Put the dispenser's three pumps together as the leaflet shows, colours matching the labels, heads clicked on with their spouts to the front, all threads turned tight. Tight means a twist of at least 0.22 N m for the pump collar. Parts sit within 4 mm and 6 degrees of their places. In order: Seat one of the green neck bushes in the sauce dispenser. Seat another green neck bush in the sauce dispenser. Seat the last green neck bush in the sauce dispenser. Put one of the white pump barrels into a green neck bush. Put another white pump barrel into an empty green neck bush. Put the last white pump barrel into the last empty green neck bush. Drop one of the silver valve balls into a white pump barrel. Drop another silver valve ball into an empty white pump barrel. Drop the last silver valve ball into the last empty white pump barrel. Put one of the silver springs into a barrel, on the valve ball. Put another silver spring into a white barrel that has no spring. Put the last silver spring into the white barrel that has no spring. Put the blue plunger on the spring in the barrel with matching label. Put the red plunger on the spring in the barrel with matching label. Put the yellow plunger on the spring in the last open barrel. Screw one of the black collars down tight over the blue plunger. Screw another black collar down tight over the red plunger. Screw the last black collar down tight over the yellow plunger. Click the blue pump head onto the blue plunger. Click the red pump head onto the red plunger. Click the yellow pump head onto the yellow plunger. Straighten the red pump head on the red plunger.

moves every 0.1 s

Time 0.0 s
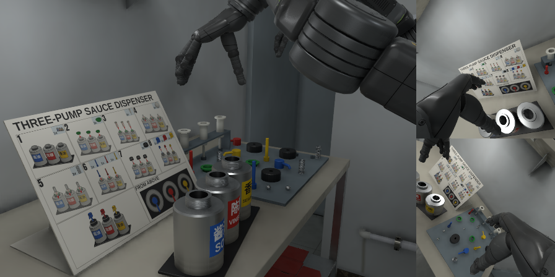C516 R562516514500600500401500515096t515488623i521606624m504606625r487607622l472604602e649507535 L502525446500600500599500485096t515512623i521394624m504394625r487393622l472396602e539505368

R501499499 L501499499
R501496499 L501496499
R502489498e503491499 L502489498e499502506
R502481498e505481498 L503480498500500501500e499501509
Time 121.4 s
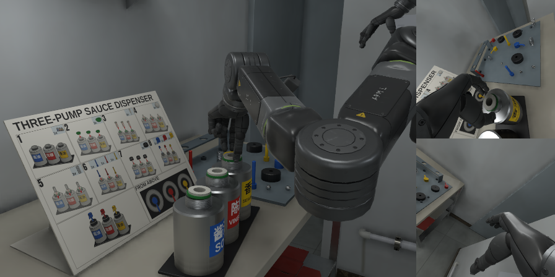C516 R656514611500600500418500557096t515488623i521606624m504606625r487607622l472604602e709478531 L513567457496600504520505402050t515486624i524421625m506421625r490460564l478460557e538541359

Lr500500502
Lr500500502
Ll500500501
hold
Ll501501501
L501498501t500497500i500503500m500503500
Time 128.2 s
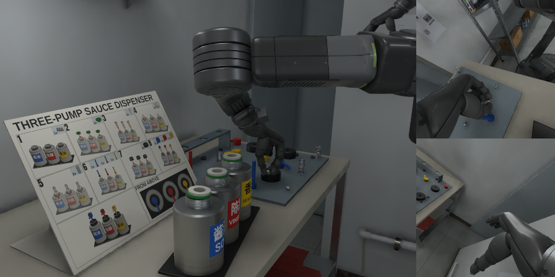C516 R656514612500600500418500557096t515488623i521606624m504606625r487607622l472604602e710479531 L539587486500600500411500454007t515465624i524444625m506442625r490459561l478460555e506514406

L482463464
L479465459
L478467458
L478469458
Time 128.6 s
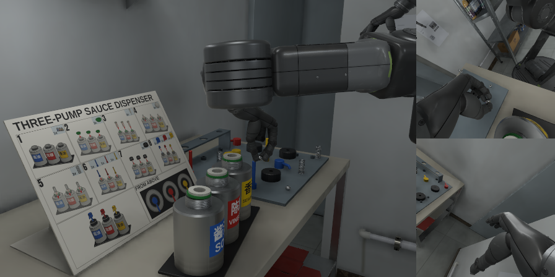C516 R656514611500600500418500557096t515488623i521606624m504606625r487607622l472604602e710479531 L530573471500600500411500454007t515465624i524444625m506442625r490459561l478460555e511517387

L477471456e520516463
L476475454e521519466
L475481452
L474487451
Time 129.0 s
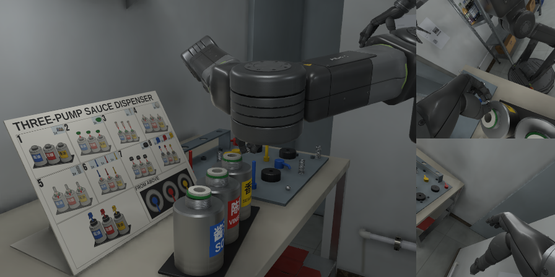C516 R656514611500600500418500557096t515488623i521606624m504606625r487607622l472604602e710478531 L522564455500600501411500454007t515465624i524444625m506442625r490459561l478460555e520524372

L473491450m500502500r500500499
L473492450
L473492450e517500481
L473492450e515487482
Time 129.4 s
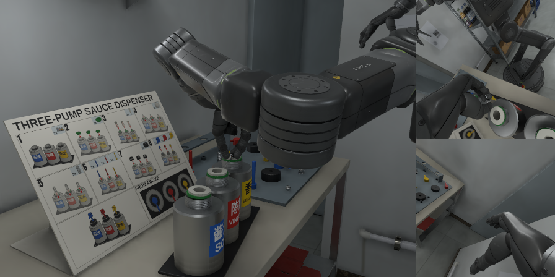C516 R656514611500600500418500557096t515488623i521606624m504606625r487607622l472604602e710478531 L510560432500600501411500454006t515464624i524444625m506442626r490459561l478460555e528527363

L473494450e513476483
Re500500499 L473496451500501500500e512469485
L477500457e510471489
L482506467e506478494
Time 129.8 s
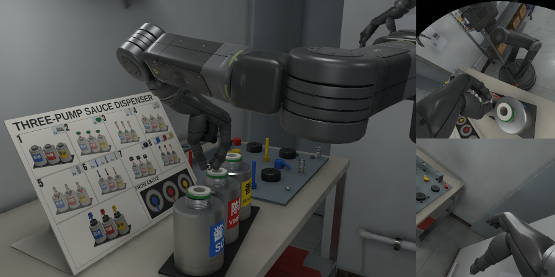C516 R656514611500600500418500557096t515488623i521606624m504606625r487607622l472604602e710478531 L500558415500600501411501455006t515464624i524444625m506442626r490459561l478460555e533517357

L489513480499500500500e501483499
L495518492e499488501
L500515499
L501507501
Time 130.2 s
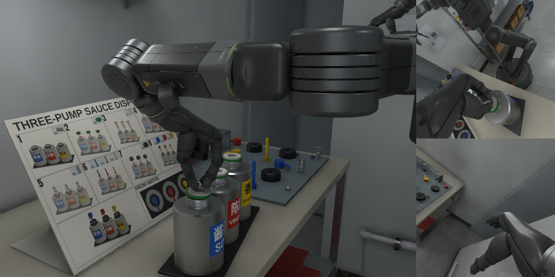C516 R656514611500600500418500557096t515488623i521606624m504606625r487607622l472604602e710478531 L496565407501600500411501455006t515464624i524444625m506442626r490459561l478460555e534512357

hold
hold
hold
hold
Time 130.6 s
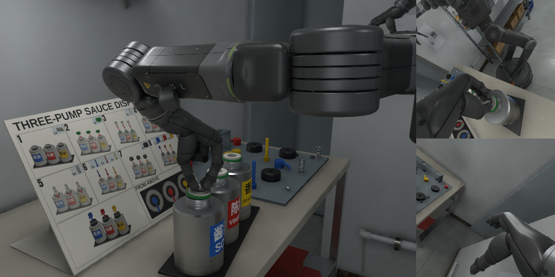C516 R656514611500600500418500557096t515488623i521606624m504606625r487607622l472604602e710478531 L496565407500600500411501455006t515464624i524444625m506442626r490459561l478460555e534512357

hold
L501500501
L501500502
Lt501496499m500503498
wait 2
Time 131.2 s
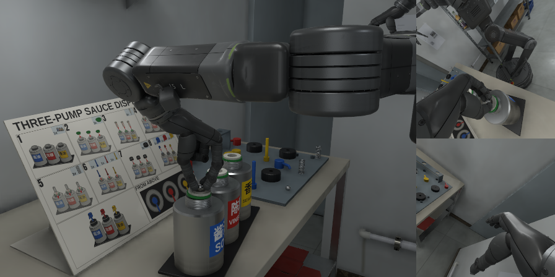C516 R656514611500600500418500557096t515488623i521606624m504606625r487607622l472604602e710478531 L496565407500600500411500455006t516464624i524444625m506442625r490459561l478460555e534512357

L499499502
L498499502
hold
hold
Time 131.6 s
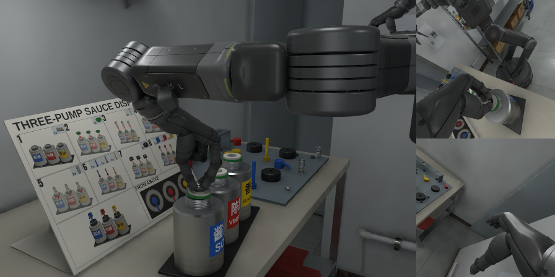C516 R656514611500600500418500557096t515488623i521606624m504606625r487607622l472604602e710478531 L495565408501600500411501455006t516464624i524444625m506442625r490459561l478460555e533512357

L501499501500500501500
hold
hold
Lt500498500i500501500m500501500
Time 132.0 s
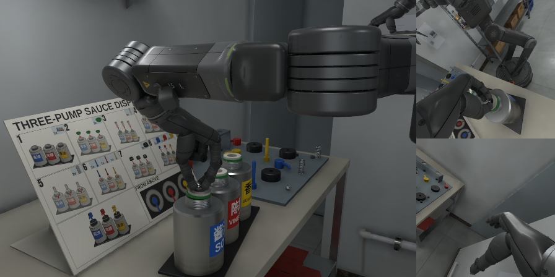C516 R656514611500600500418500557096t515488623i521606624m504606625r487607622l472604602e710478531 L495565408500600500411500455006t516464624i524444625m506442625r490459561l478460555e533512357

Lt501500500i500500501m500501500
Lt500501500i500499500m500499500
Lt500502500i500498500m500498500
Lt500503500i500497499m500497500
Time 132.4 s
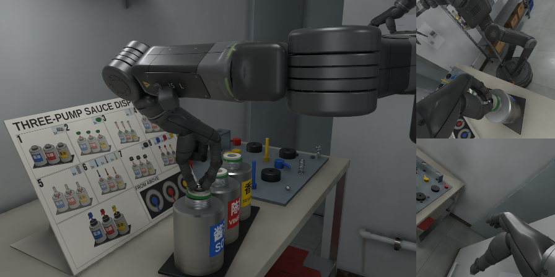C516 R656514611500600500418500557096t515488623i521606624m504606625r487607622l472604602e710478531 L495565408500600500411500455009t516465624i524442626m506440625r490459561l478460555e533512357

Lt500504500i500497500m500497500
Lt499506500i500494500m500496500r500500502l500500502
Lt499506500
Lt499504500
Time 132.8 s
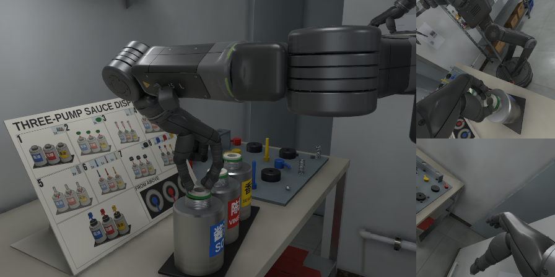C516 R656514611500600500418500557096t515488623i521606624m504606625r487607622l472604602e710478531 L495565408500600500411500455020t516471624i524437625m506436625r490459562l478460557e533512357

Lt499501500r500500502l500500502
Lt500499500r500500502
Lt500499500r500500502
Lr500500502
Ll501501501
hold
L501497501t500502500i500497500m500497500
L502490502t500503500i500496500m500496500
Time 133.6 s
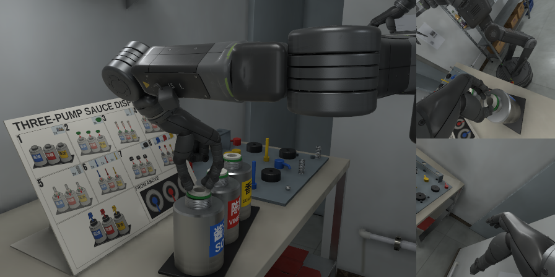C516 R656514611500600500418500557096t515488623i521606624m504606625r487607622l472604602e710478531 L495565408500600500411500455021t515471624i524435625m506435625r490459566l479461559e533512357

L504484506499499500500
L511484516500495500500
L520490527500492500500
L528498537500489500500
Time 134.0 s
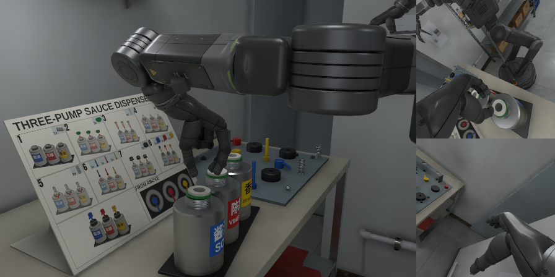C516 R656514611500600500418500557096t515488623i521606624m504606625r487607622l472604602e710478531 L499560414500600500414500450027t515474624i524432625m506432625r490459566l479461559e534511356

L533504544500488500500
L535508547500487500500
L535510547501487500500
L534512547501487500500
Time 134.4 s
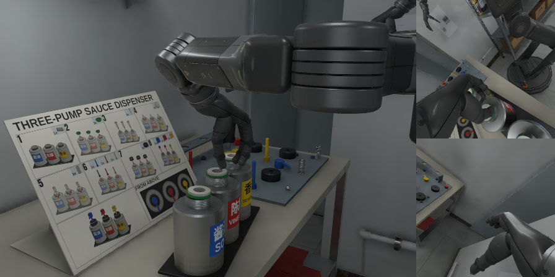C516 R656514611500600500418500557096t515488623i521606624m504606625r487607622l472604602e710478531 L513563432499600499424499435027t515474624i524432625m506432625r490459566l479461559e534511356

L533514547501487500500
L534516547501487500500e487502512
L534517546501487500500
L533518546501487500500
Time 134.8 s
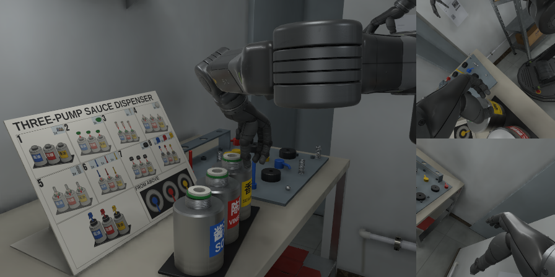C516 R656514611500600500418500557096t515488623i521606624m504606625r487607622l472604602e709479531 L526570450500600499437499423027t515474624i524432625m506432625r490459566l479461559e529511361

L532519545501487500500
L532521544501487500500
L532521544501488500500
L532522544501488501500
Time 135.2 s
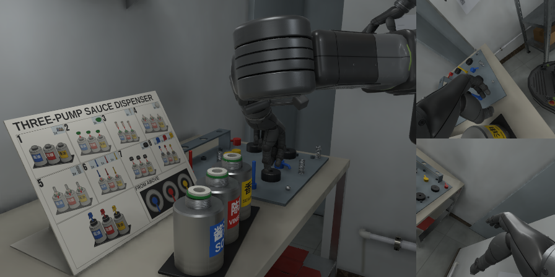C516 R656514611500600500418500557096t515488623i521606624m504606625r487607622l472604602e709479531 L539578468500600499451499413027t515474624i524432625m506432625r490459566l479461559e518511374

L532523544501488501500
L530526541501488500500
L527527537501490500500
L519526525501493500500
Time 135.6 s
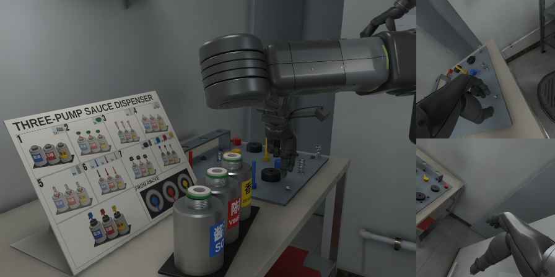C516 R656514612500600500418500557096t515488623i521606624m504606625r487607622l472604602e709479531 L551588484500600499466499406027t515474624i524432625m506432625r490459566l479461559e508517395

L511522514501496501500e493509528
L504514504
hold
L500501499
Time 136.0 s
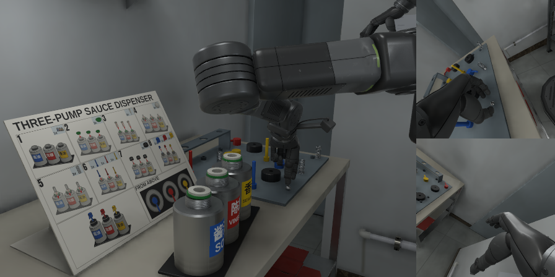C516 R656514612500600500418500557096t515488623i521606624m504606625r487607622l472604602e710478531 L553595488499600500469500405027t515474624i524432625m506432625r490459566l479461559e507520403

hold
hold
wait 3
L500499498
hold
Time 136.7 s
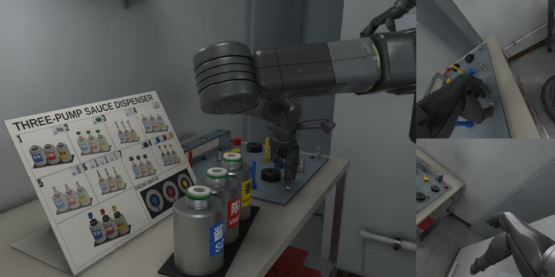C516 R656514612500600500418500557096t515488623i521606624m504606625r487607622l472604602e710478531 L553595488499600500469500405027t515474624i524432625m506432625r490459566l479461559e507520402

hold
hold
L500505499500500499500
L499511498
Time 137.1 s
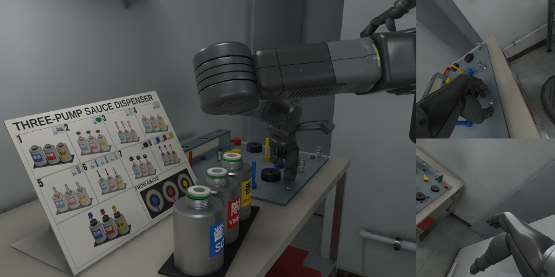C516 R656514612500600500418500557096t515488623i521606624m504606625r487607622l472604602e710478531 L553596488500600500469500405027t515474624i524432625m506432625r490459566l479461559e507520402

L500514498
L500513499
L500508500
hold
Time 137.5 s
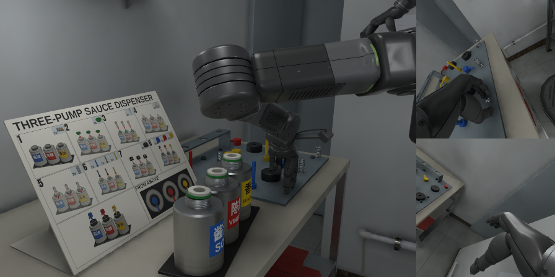C516 R656514612500600500418500557096t515488623i521606624m504606625r487607622l472604602e710478531 L553601487500600500469500405027t515474624i524432625m506432625r490459566l479461559e506521404

L501500499
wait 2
L500499499t500494500i500505500m500505500
hold
L500499500500499500500i500505500m500505500
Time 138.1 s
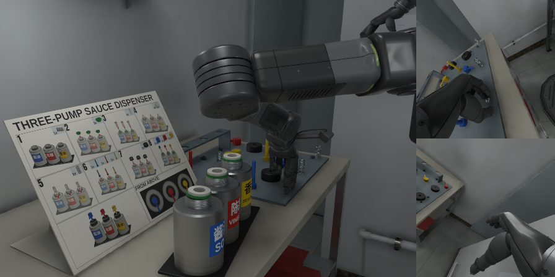C516 R656514612500600500418500557096t515488623i521606624m504606625r487607622l472604602e710478531 L553601487500600500469500405024t515473625i524434626m506434625r490459566l479461559e506521403

Lt500494500i500505500m500505500
Lt500495500i500505500m500505500
Lt500494500i500506500m500505500
Lt500493499i500506500m500505500
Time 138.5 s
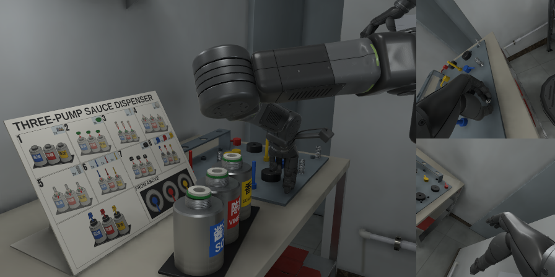C516 R656514611500600500418500557096t515488623i521606624m504606625r487607622l472604602e710478531 L553600487500600500470500405013t515469625i524441626m506441625r490459566l479461559e506521404

Lt500492499i500506500m500505500
Lt500497499i500503500m500505500
Lm500501499
Lt501493498i499504499m500502499r500500499l500500499
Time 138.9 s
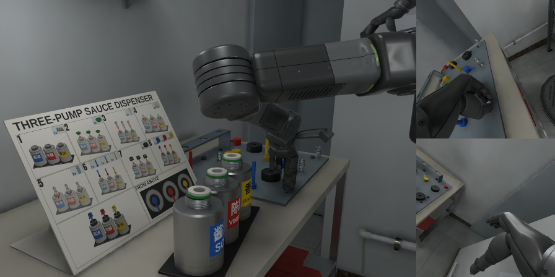C516 R656514612500600500418500557096t515488623i521606624m504606625r487607622l472604602e710478531 L553600488500600500470500405007t514467625i524444626m506445626r490459566l479461559e506521404

Lt501492498m500501499r500500497l500500498
Ll500500497
L500494498m500502499r500500497
L500483498
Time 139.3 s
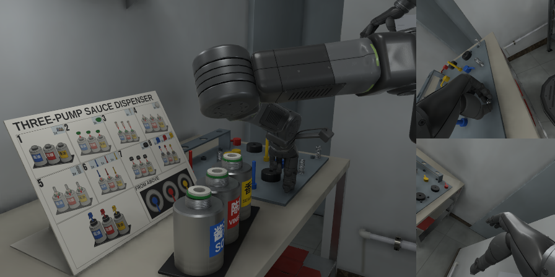C516 R656514612500600500418500557096t515488623i521606624m504606625r487607622l472604602e710478531 L553600487500600500470500405006t514466625i524445626m506445626r490459563l479461557e507521403

L495472493i499504498r500499498l500499499
L486465484
L476462472
L469462463
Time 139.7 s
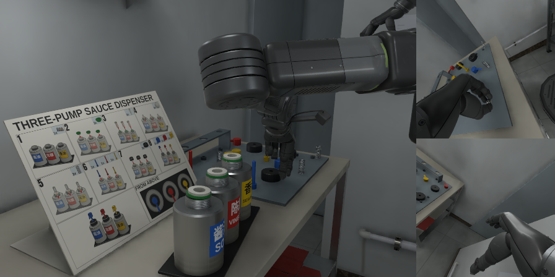C516 R656514612500600500418500557096t515488623i521606624m504606625r487607622l472604602e710478531 L547587482500600500470500405006t514466625i525444626m506445626r490459561l478460555e510516390

L464463458
L462463456
L461464456e539491448
L461465457e538498455
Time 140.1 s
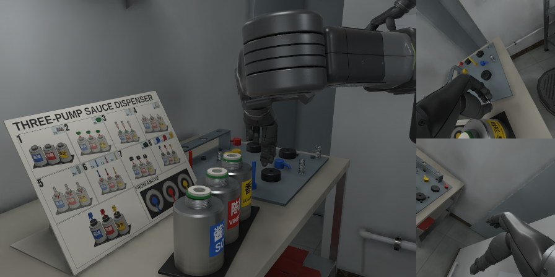C516 R656514611500600500418500557096t515488623i521606624m504606625r487607622l472604602e710478531 L534574466500600500470500405006t514466625i525444626m506445626r490459561l478460555e524509366

L461469456e535502464
L459473455e530503472
L459478454e525505479
L459483455500500500500
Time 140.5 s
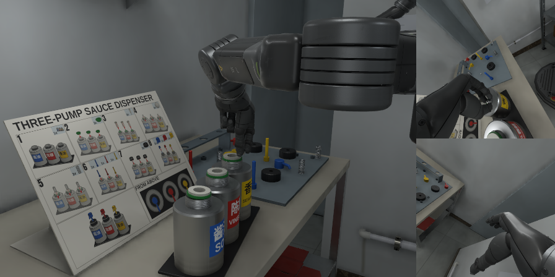C516 R656514611500600500418500557096t515488623i521606624m504606625r487607622l472604602e710478531 L516561446500600501470501405006t514466625i525444626m506445625r490459561l478460555e538510354

L465492461
L474501472
L485511484
L494517494
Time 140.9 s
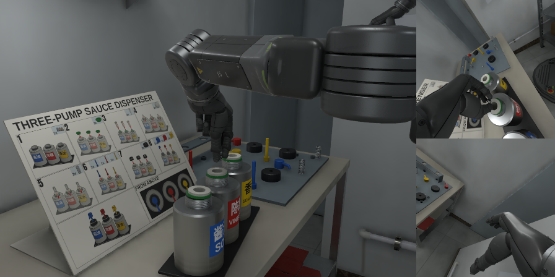C516 R656514611500600500418500557096t515488623i521606624m504606625r487607622l472604602e710478531 L505561433500600501470501405006t514466625i525444626m506445625r490459561l478460555e542512351

L499516499499500501500
hold
L501502501
Lt502494499l501500499
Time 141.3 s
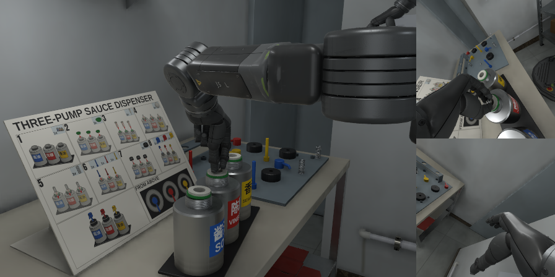C516 R656514611500600500418500557096t515488623i521606624m504606625r487607622l472604602e710478531 L504566433500600501470501405006t514466625i525444626m506445625r490459561l478460555e541512351

hold
hold
hold
hold
L501499502
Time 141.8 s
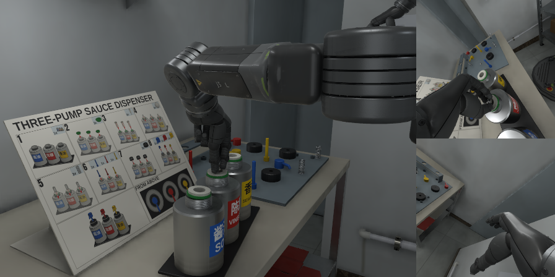C516 R656514611500600500418500557096t515488623i521606624m504606625r487607622l472604602e710478531 L504566433500600501470500405006t515466625i525444626m506445625r490459561l479460555e541512351

hold
hold
hold
Lt501497499i499502499m500501499
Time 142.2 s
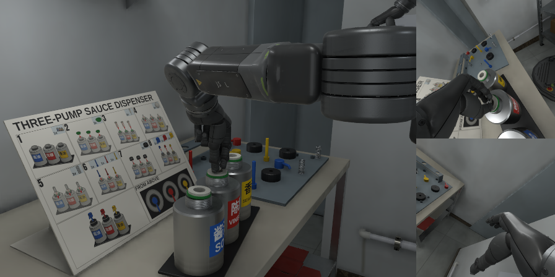C516 R656514611500600500418500557096t515488623i521606624m504606625r487607622l472604602e709478531 L504566433500600501470500405006t515466625i525444626m506445625r490459561l479460555e541512351

Lt499500500i500501500m500501500
Lt500501500i500499500m500499500
Lt500502500i500498500m500498500
Lt500502500i500497500m500497500
